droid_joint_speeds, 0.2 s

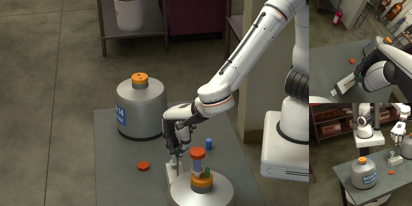R joints -52 5 123 -66 75 97, 440 254 966, 3 -3 -100, 76 -65 4, 3, tips 21 54 177, 34 76 178, 9 79 178, -14 58 86, -31 57 78. Torso joints 501. Base. Camera 187 1495 1946, 21 -82 -54, -97 -22 -4

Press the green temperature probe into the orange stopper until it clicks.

[0.18, -0.13, -0.17, -0.03, 0.23, -0.39, 1.00, 0.000, 0.000, 0.000, 0.000, 0.000, 0.000, 0.000, 0.000, 0.000, 0.000, 0.000, 0.000, 0.000, 0.000, 0.000, 0.000, 0.000, 0.000, 0.00]
